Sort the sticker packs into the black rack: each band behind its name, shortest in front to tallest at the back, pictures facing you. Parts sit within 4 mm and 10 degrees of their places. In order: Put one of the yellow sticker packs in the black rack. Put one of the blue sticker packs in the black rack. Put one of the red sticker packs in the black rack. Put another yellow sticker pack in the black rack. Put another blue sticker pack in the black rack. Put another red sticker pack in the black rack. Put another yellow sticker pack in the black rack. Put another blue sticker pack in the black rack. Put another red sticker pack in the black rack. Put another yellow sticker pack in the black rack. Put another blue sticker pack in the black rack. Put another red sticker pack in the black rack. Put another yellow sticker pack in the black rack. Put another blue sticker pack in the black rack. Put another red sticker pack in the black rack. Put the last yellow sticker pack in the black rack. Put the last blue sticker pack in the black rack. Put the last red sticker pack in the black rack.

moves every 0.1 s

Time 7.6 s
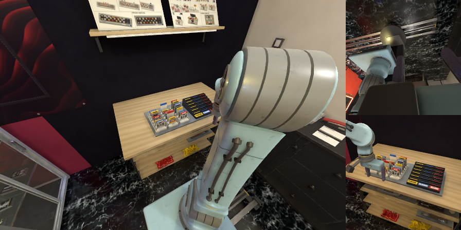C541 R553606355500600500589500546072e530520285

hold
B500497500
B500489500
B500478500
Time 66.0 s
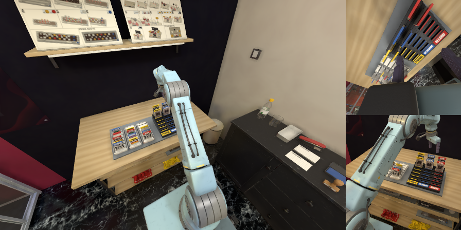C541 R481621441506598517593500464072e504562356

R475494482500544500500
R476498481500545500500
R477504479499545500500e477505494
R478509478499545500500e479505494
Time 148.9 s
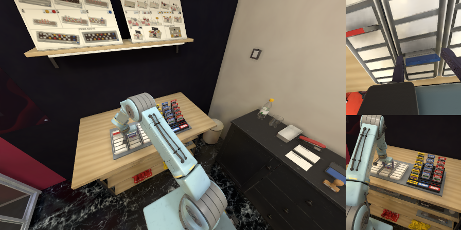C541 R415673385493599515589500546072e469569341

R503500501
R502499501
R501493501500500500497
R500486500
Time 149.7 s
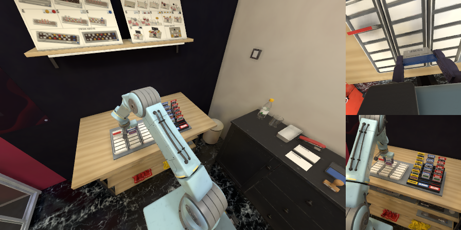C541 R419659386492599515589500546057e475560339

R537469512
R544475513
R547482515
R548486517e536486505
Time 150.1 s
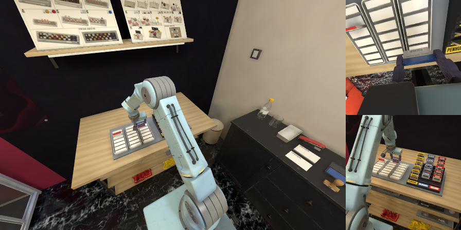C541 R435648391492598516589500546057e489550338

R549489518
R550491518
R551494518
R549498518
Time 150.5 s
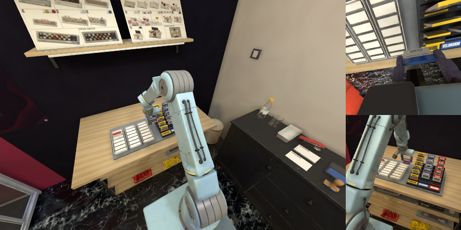C541 R456644399492598516589500546057e504545340

R550502519
R550506518
R547512517
R543519516
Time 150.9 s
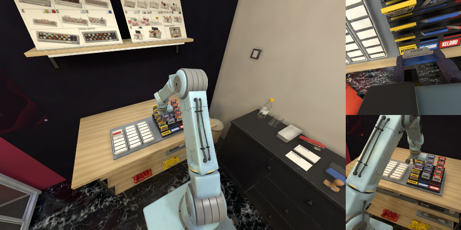C541 R481646408492599515589500546057e516546344

R534527513
R526531509
R515531505
R507528502
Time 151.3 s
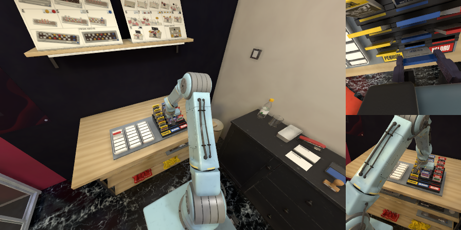C541 R492659413492599515589500546057e522553351

R502520501
R500512500
R500506500
hold
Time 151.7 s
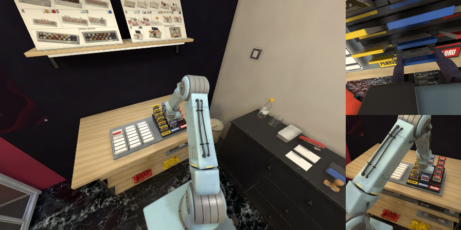C541 R493665413492599515589500546057e521556354

hold
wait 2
R499500500
R499502500
R499508500
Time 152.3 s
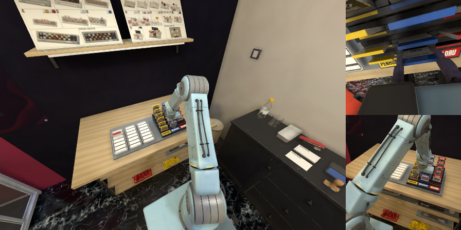C541 R493665413492599516589499546057e521556354

R500512500
R500512500
R500509499
hold
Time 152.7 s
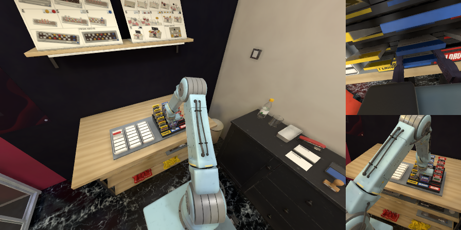C541 R493670413492599515589500546057e520559356

R500501500
hold
hold
R499500500500500500515
R498500499
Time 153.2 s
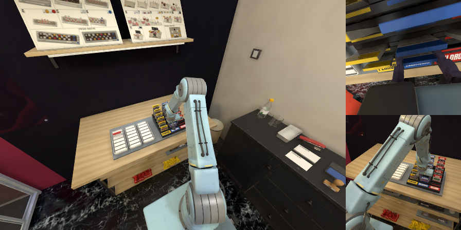C541 R493671413492599515589500546059e520559356

R497499499
R498497499
R499492499
R499486499
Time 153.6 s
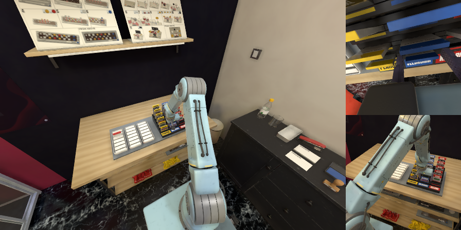C541 R492669412492599515589499546072e519558355

R498476497500498500500
R495466493500495500500
R487458486499488500500
R478456480499480499500
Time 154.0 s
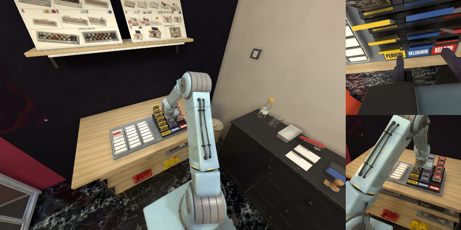C541 R489655409491599514584500554072e521549348

R472461478498470499500e509483483
R467466477498462499500e509490490
R465473480498458498500
R463479482498457498500
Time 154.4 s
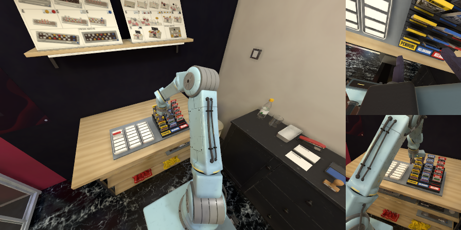C541 R475640399488599507545499589072e523544342

R462483485499456498500
R463488487499457498500
R460492489499456498500
R459495493500457498500
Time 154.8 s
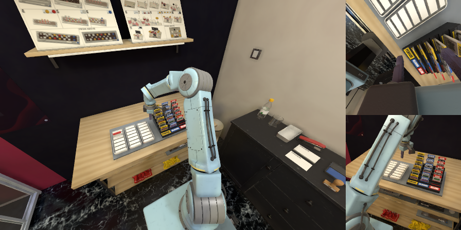C541 R458634393490600498480500598072e519547346

R459499495501457498500
R458502497501457498500
R457506500502457498500
R456510502502457498500
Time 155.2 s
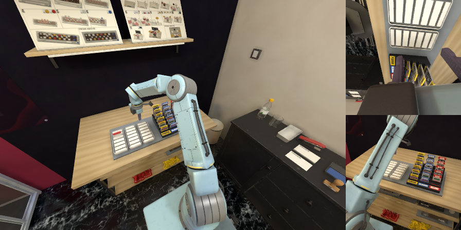C541 R440634392496600495424500565072e506556352

R455514503502456499500
R454518505502456500500
R456523506503457500500
R455528506503457500500
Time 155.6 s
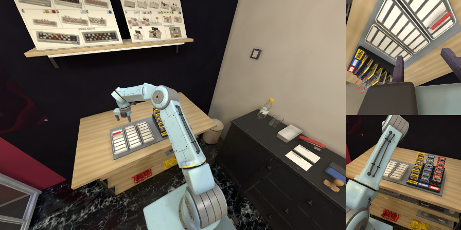C541 R420642394500600498400500504072e489571356

R456534505502462500500
R459540504502468501500
R469544503502478501500
R481542502501488500500
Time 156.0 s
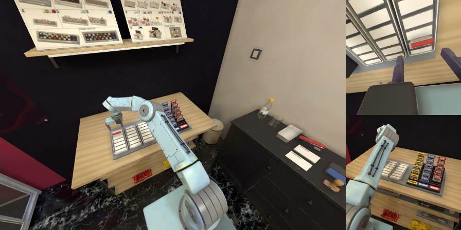C541 R404656395500600501408500461072e473590356

R491537501500495500500e491529503
R497529500
R499520500
R497512498
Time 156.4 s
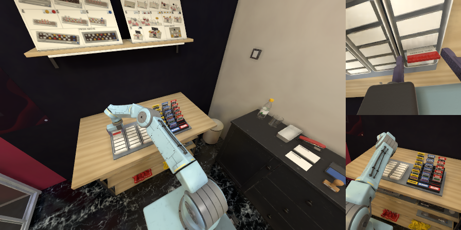C541 R401671395500600501411501454072e470600357

hold
R500501500
hold
hold
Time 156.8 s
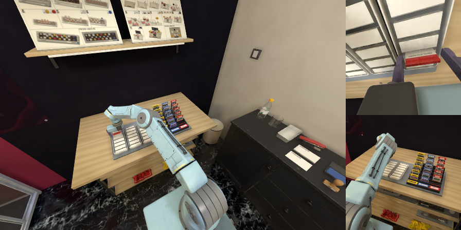C541 R400674395500600501411501454072e469600357

hold
R499500499500500500484
R497500499
R497500499
R499499499
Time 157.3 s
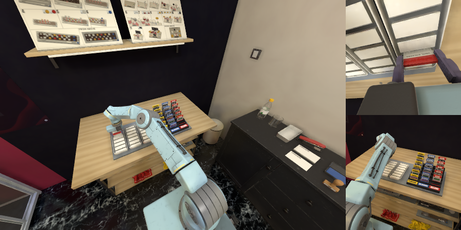C541 R399674395500600501411501454058e469601357

R500494499500500500497
R500486500
R502476501
R506468501500502500500
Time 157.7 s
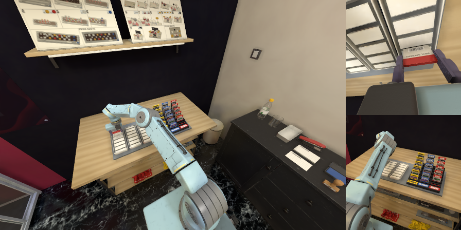C541 R399668395500600501411501454057e469597356

R517465502500506500500
R528465504500511500500
R541468505500519500500e540461507
R549471503500527500500e547459506
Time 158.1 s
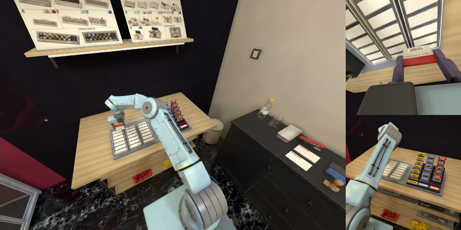C541 R408654396500600501406501466057e481582358

R555475502500535500500e549459502
R555480501500540500500e545462497
R555483501500543500500e542465493
R553485501500543500500e538469490
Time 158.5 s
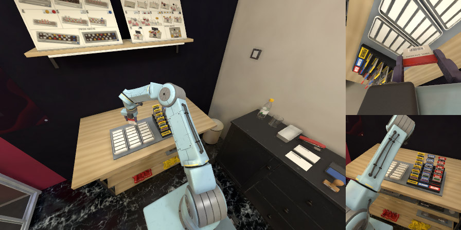C541 R435643397500600501404500527057e501565357

R553488503500543500500e535473489
R552489504500543500500e531476488
R549491506500543499500e527479488
R548492507500543499500
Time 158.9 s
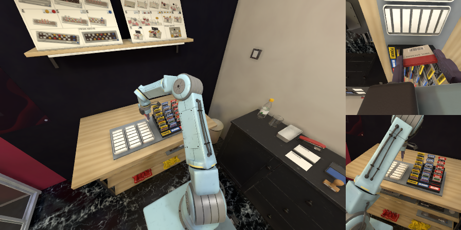C541 R458639399501600501441500581057e515554352

R547493510500542500500
R548494512500543500500
R548496514500543499500
R547498516500543499500
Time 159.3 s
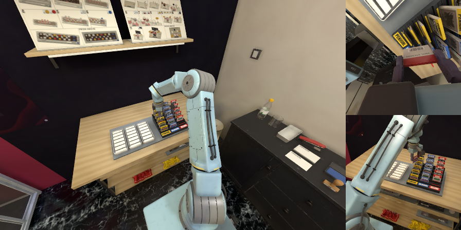C541 R479636404502600500502500600057e524548347

R548501519500543500500
R547504522500542500500
R544510523500540499500
R538515523500535499500
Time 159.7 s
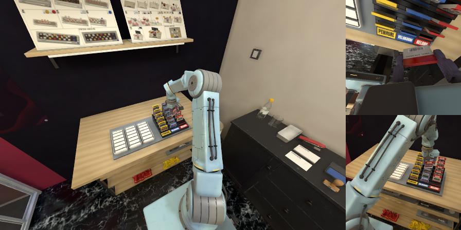C541 R497637412501600499556500583057e529549348

R531523520500528499500
R524530516500521500500e509520516
R515536512500515500500e507522517
R510541509500512500500
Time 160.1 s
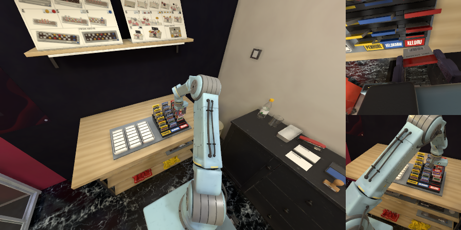C541 R509648420501600498584500555057e532557355

R504538505501508500500
R501529502
R501520500500501499500
R500512500
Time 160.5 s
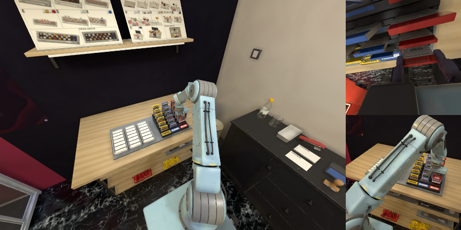C541 R511664422501600498589500546057e532565360

R499505500
hold
hold
hold
hold
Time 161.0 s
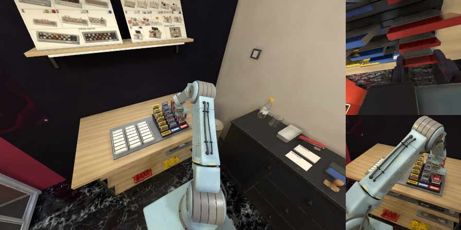C541 R511665422501600498589500546057e532565361

R500502501502500501500
R500505501503500501500
R500509500
R500512500
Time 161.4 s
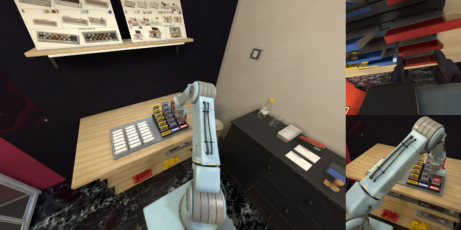C541 R511668422500600500589499546057e532566361

R500512500
R500509500
R500505500
hold
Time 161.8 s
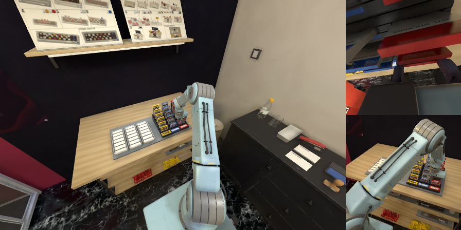C541 R511671422500600501589499546057e532568363

hold
R500500500
R500500500500500501515
R499500500
R499500499500500500500
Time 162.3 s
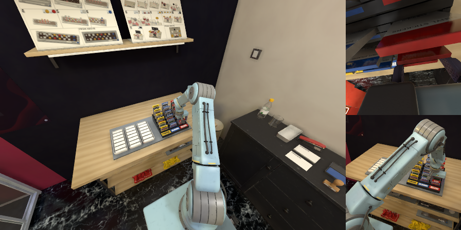C541 R511671422500600501589500546071e532568363

R497499499
R497497499
R499492499
R500486500
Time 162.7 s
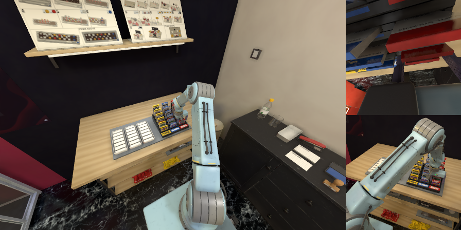C541 R510670422500600501589500546072e532567362

R500473500
R498460501499500499500
R497451501498500499500
R497448501497500499500
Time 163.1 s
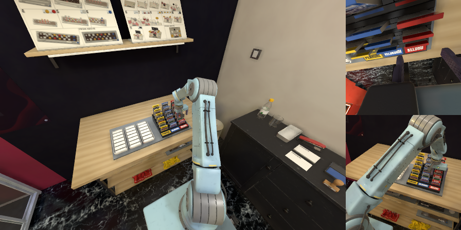C541 R509654422501600499589499546072e531559357

R497448501496500499500
R496450502497500499500
R497458502498500499500e498491493
R498468501498500499500
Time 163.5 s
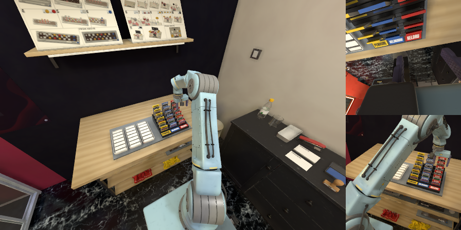C541 R508634423502600496589500546072e529553352

R499479501
R498488501
R499495500
hold
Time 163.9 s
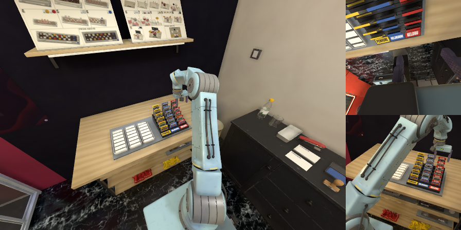C541 R508626423503600494589500546072e528552351

hold
hold
hold
hold
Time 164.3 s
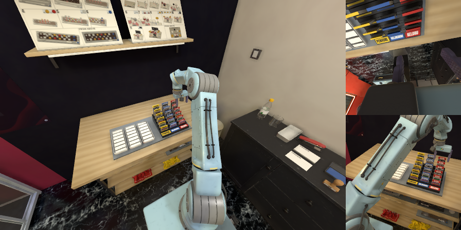C541 R508626423503600494589500546072e528552351

hold
hold
hold
hold
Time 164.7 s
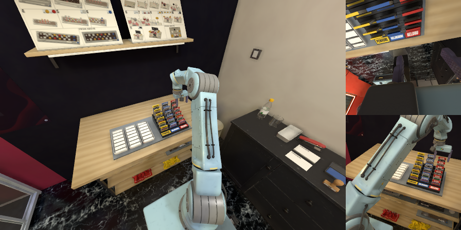C541 R508626423503600494589500546072e528552351

done
